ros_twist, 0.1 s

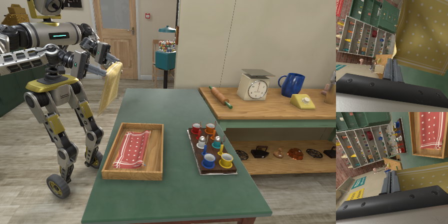R 535 -128 315, 83 43 -35, -31 -15 -94, 1. L 424 85 314, 95 6 -32, -31 -15 -94, 2. Base. Camera 1126 -697 543, -38 80 -46, 89 45 4

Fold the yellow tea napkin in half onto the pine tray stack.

right_twist: {linear: {x: 0.000, y: 0.000, z: 0.000}, angular: {x: 0.00, y: 0.00, z: 0.00}}
right_gripper: {position: 0.000}
left_twist: {linear: {x: 0.000, y: 0.000, z: 0.000}, angular: {x: 0.00, y: 0.00, z: 0.00}}
left_gripper: {position: 0.000}
cmd_vel: {linear: {x: 0.274, y: 0.000}, angular: {z: -0.01}}
